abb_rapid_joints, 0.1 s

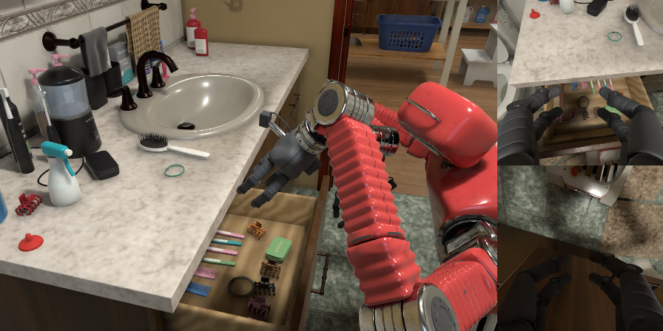R joints 136 13 -77 128 101 -94 7, 403 26 710, 20 7 -98, -34 94 0, 27, tips 18 -22 146, 18 21 146, -18 21 146, -18 -21 146. L joints 155 58 -74 112 -84 99 -42, 580 270 946, 62 -9 -78, -14 -99 0, 56, tips 18 36 146, 18 -36 147, -18 -36 146, -18 36 147. Torso joints 50. Camera 413 917 1392, 23 -82 -52, -96 -27 -1
T_ROB_R: MoveAbsJ [135.9,12.9,-77.4,128.1,100.6,-94.1,6.7], vmax, fine, tool0;
T_ROB_R: g_MoveTo 27.4;
T_ROB_R: Set_thumb [17.9,-22.0,146.2];
T_ROB_R: Set_index [18.4,21.4,146.4];
T_ROB_R: Set_middle [-18.4,21.2,146.1];
T_ROB_R: Set_ring [-18.4,-21.2,146.3];
T_ROB_L: MoveAbsJ [155.0,58.4,-74.4,111.7,-83.6,98.6,-42.0], vmax, fine, tool0;
T_ROB_L: g_MoveTo 55.6;
T_ROB_L: Set_thumb [18.4,35.9,146.4];
T_ROB_L: Set_index [18.4,-35.7,146.8];
T_ROB_L: Set_middle [-18.4,-36.0,146.5];
T_ROB_L: Set_ring [-18.4,36.0,146.5];
Set_torso [50.3];

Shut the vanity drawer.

T_ROB_R: MoveAbsJ [135.4,13.8,-78.1,126.6,98.7,-94.2,4.6], vmax, fine, tool0;
T_ROB_R: g_MoveTo 27.5;
T_ROB_R: Set_thumb [17.9,-21.8,146.2];
T_ROB_R: Set_index [18.4,21.6,146.4];
T_ROB_R: Set_middle [-18.4,21.5,145.7];
T_ROB_R: Set_ring [-18.4,-21.8,146.4];
T_ROB_L: g_MoveTo 55.1;
T_ROB_L: Set_thumb [18.4,35.7,146.4];
T_ROB_L: Set_index [18.4,-35.4,146.8];
T_ROB_L: Set_middle [-18.4,-36.3,146.6];
T_ROB_L: Set_ring [-18.4,36.3,146.7];
